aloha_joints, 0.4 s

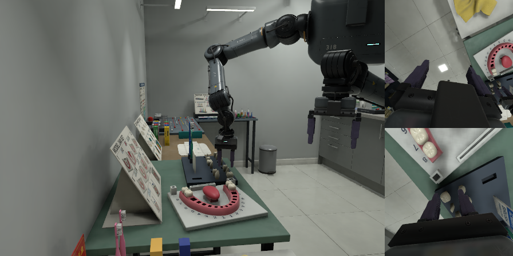R joints 12 77 -63 105 -43 -24 -95, 240 -442 103, -1 0 -100, 32 -95 0, 44. L joints 23 -10 -37 91 15 -115 24, 462 -33 299, 0 0 -100, 0 -100 0, 94. Torso joints 679. Base. Camera 1256 -13 467, -85 -50 -18, -51 86 -1
[0.395, -0.170, -0.651, 1.583, 0.259, -2.012, 0.426, 1.00, 0.213, 1.352, -1.100, 1.841, -0.755, -0.420, -1.655, 0.47, 0.679, 0.000, 0.000, 0.000]

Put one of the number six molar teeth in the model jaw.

[0.396, -0.170, -0.651, 1.583, 0.259, -2.012, 0.427, 1.00, 0.162, 1.356, -1.162, 1.856, -0.638, -0.451, -1.960, 0.47, 0.679, 0.000, 0.000, 0.000]
